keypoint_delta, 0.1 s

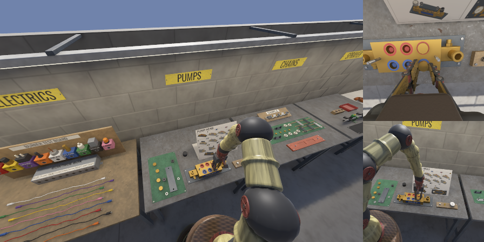R 288 971 466, 0 100 0, 96 0 29, 30. Base. Camera 1058, 0 69 72, 100 0 0

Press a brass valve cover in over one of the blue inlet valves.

R501510500527499509471499492 B500500500
